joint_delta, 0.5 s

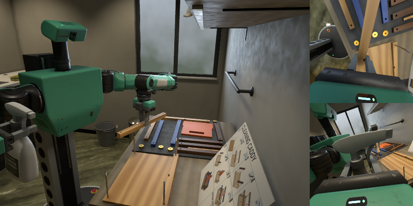R joints 73 106 -78 127 2 76 -87, 310 -320 313, -12 99 -1, 98 12 -17, 51. L joints 85 48 -74 132 -84 101 -13, 411 174 168, 0 0 -100, 99 -13 0, 23. Torso joints 563. Base. Camera 967 -592 581, -51 80 -31, 84 54 0

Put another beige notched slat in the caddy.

R500501500501500500501495 L549288437394494469777477 T501 B500500500
